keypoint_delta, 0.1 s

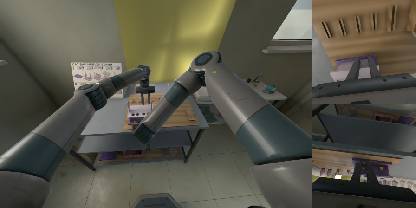R -59 545 410, -5 71 70, -100 -1 -5, 17. L -71 540 567, 2 98 -21, 100 0 7, 30. Base. Head -3 42. Camera 591, 0 67 74, 100 0 0

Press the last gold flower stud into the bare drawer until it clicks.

R499500508481500499514500501 L500500500 B500500500 E501500
